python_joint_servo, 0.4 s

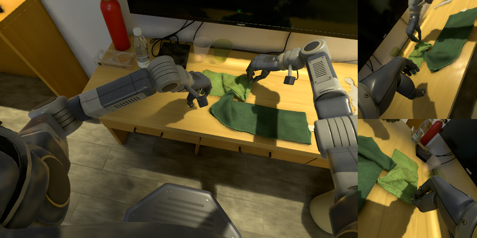R joints 18 65 -41 23 81 -70 -88, 681 -182 529, 15 10 -98, 31 94 14, 0, tips 15 36 124, 22 49 125, 4 48 126, -13 47 121, -28 49 109. L joints 36 55 -82 104 38 -67 28, 487 21 587, 5 -4 -100, -82 57 -6, 51, tips 15 -14 124, 21 -80 125, 4 -80 125, -13 -81 122, -28 -83 110. Torso joints 261. Camera 99 13 1105, 49 10 -87, 20 -98 0
right.servo_j([0.322, 1.136, -0.708, 0.401, 1.417, -1.221, -1.543])
right.gripper.move(0.000)
right.move_thumb(0.015, 0.036, 0.124)
right.move_index(0.022, 0.049, 0.125)
right.move_middle(0.004, 0.048, 0.126)
right.move_ring(-0.013, 0.047, 0.121)
right.move_little(-0.028, 0.049, 0.109)
left.servo_j([0.623, 0.952, -1.438, 1.807, 0.667, -1.171, 0.484])
left.gripper.move(0.051)
left.move_thumb(0.015, -0.014, 0.124)
left.move_index(0.021, -0.080, 0.125)
left.move_middle(0.004, -0.080, 0.125)
left.move_ring(-0.013, -0.081, 0.122)
left.move_little(-0.028, -0.083, 0.110)
torso.move(0.261)

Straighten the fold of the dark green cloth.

right.move_thumb(0.019, 0.067, 0.110)
right.move_index(0.018, 0.030, 0.116)
right.move_middle(0.005, 0.038, 0.120)
right.move_ring(-0.013, 0.048, 0.121)
left.servo_j([0.438, 0.958, -1.397, 1.713, 0.526, -1.257, 0.671])
left.move_thumb(0.015, -0.013, 0.124)
